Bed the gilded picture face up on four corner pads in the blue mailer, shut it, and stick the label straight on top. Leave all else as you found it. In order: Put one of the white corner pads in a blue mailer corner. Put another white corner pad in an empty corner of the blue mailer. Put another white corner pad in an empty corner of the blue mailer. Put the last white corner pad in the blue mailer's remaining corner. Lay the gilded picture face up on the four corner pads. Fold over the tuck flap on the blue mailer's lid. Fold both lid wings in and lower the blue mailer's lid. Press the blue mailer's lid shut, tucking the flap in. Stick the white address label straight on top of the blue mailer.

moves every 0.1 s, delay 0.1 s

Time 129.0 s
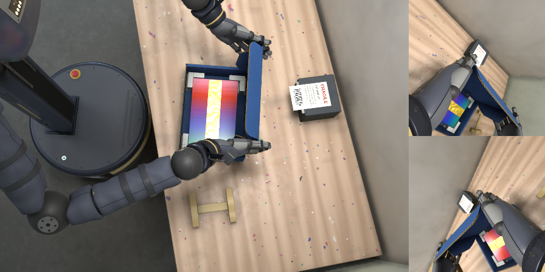C577 R531754317537523590562566458030t556604574i527644597m504653602r483647595l460622585e421729259 L533754352529523407434434464030t555396574i526357597m504347602r483354596l460380588e456730452

R490501511r499495506 L492500491495506500500r497506504l501501501
R484501512r498494506 L486501492496506500500r496506505l501501501
R480502511504498500500r498493508 L481502494496505500500r496507507
R478503510r497493508 L477502495496504500500l502501501
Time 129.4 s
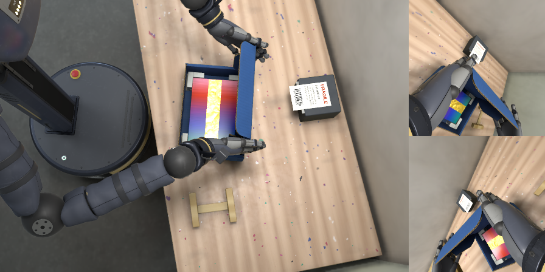C577 R527754318538522590562565457030t556604574i527644597m505653602r484648594l460623585e418729258 L530754351523522405432434468030t555396574i526357597m504347602r483352591l459378586e456729454

R477503509505498499500r497492508 L475503496r496508510
R475506508504498497500r496491510 L473506497496502497500r495509511
R473510507503498494500 L472509498496502493500e477517507
R474512507502498491500r495492509 L473511497496503491500r493509511l503502502
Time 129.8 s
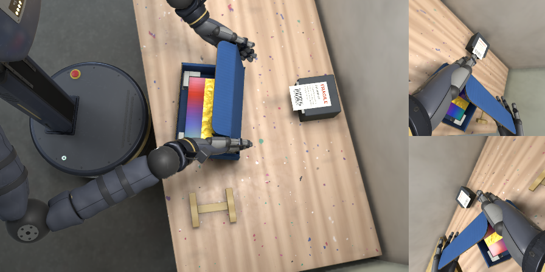C577 R517756319537521590566563458030t556604574i527644597m505653602r485645597l460622586e410729254 L520756353523521405428437469030t555396574i526357597m504347602r485352592l459378585e450733458

R477513508502498489500r494492508l502497503 L476512496496503490500r493509511
R479513508502498489500r493493507l502498503 L478512495496502490500r492510511l504502503e464527495
R480513508503498490500 L479512495496502490500l504501502e462527492
R481513508503498490500r492494506 L480513495496502490500r492511511
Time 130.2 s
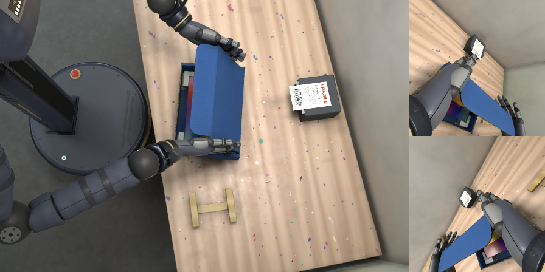C577 R508761319539518590576549457030t556604574i527644597m505653602r485644599l460622587e399731253 L511761354524518405419450470030t555396574i526357597m504347602r485353594l460377585e438741459

R483514507503499490500r492494505 L482513495496502490500r491511511l503502503
R484514507503499490500r492495505l502498502 L483513495495502491500r491511511l503502503
R485514507503499490500r492496504 L484514495495502491500r492511511
R484517506503499488500r491496504l503499502 L483517495495501489500r493511511
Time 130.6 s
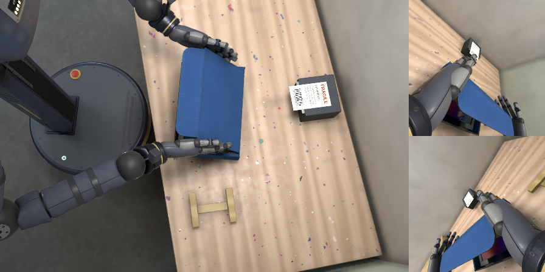C577 R502765319542513590582536456030t556604574i527644597m505653602r484643599l459622587e391734255 L505765355526513404411464471030t555396574i526357597m504347602r483355596l460377585e424750457

R483522505502499486500r492496503l503499501 L482520496495501487500
R486518504502499490500r492496503 L485518496496501490500r493510510l503501502
L492510495l502501502
Rl503499501 Ll502501501
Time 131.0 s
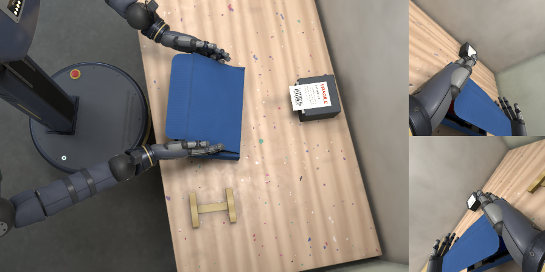C577 R496772319544507589587522455030t556604574i527644597m505653602r482642600l460622587e388735256 L499772356530507405407479470030t555396574i526357597m504347602r481357600l461376585e404757447

R500500505503498500500r493498501l503500500 Ll501502502
L499501494r495508508l501502502
Rr494498501l503500499 Lr496508507
Rr494499501l503500499 Lr496509508
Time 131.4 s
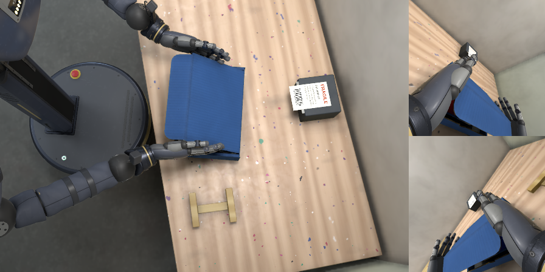C577 R496772320544506589587521455030t556604574i527644597m505653602r482643599l460622587e388735256 L499772356530507405407479469030t555396574i526357597m504347602r481357600l461378586e402757446

Rr494499501l503500499 Lr496507506
Rr494499501l503501498 Lr496507506
Rl503501497 Ll500500499
Rr495498502l503502496 Lr497505504l500500499
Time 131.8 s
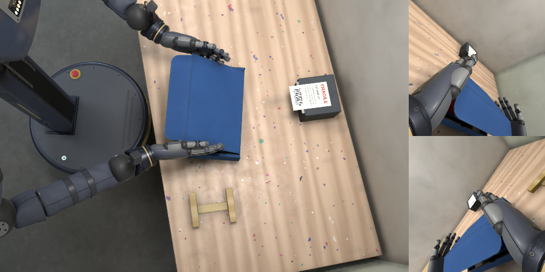C577 R496772320544506589587522456030t556604574i527644597m505653602r481645597l460622586e388735256 L499772356530507405407479469030t555396574i526357597m504347602r481359602l461378587e402757446

R500501504499497501500l503503495 L498501493501504501500l500500499
R499503503492495502500l503503495 L498503493507506501500r497503503l500499498
R498504503487493502500l502502496 L497504495512508501500r497502502l500499497e538486531
R497505503486492503500r496498502l501502495 L497505497514509501500r497501501l500498496e542482532
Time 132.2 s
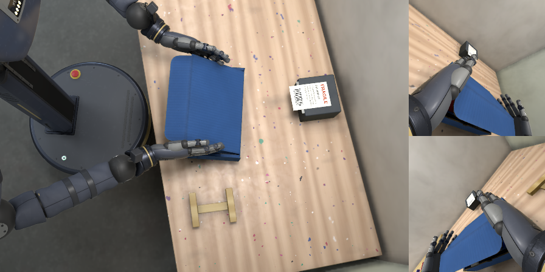C577 R496773320541515590588519457030t556604574i527644597m505653602r481644598l462625583e388734255 L498773355526515405406481471030t555396574i526357597m504347602r481358601l460378587e406756449

R497505502485492503500l500502495 L497505498515508501500r498502501l500497495e541480527
R497505501485493503500r498498502l499503494 L497505498515508500500r499501501l500497494e538480521
R497504501485493503500r499499501l498500499 L497505499516507500500r499500500l499497496e536480516
R497504500485493503500l498499501 L497505499516507500500r499500500l499499498
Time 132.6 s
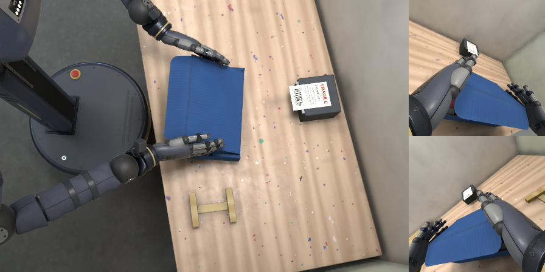C577 R494776320531537588592513463030t556604574i527644597m505653602r479644598l462626581e390731252 L497776354516536408403487478030t555396574i526357597m504347602r480358600l461377585e423749460

R498505499485493501500r500500501 L496504500515507500500r500499499
R500506498487492498500r501500500 L494501502512506500500r501499498l500499498
R501506497488491497500 L492498502510506500500r501498498l500499499
R502507497489490496500r502500499l499501498 L492498501510506499500l500498497
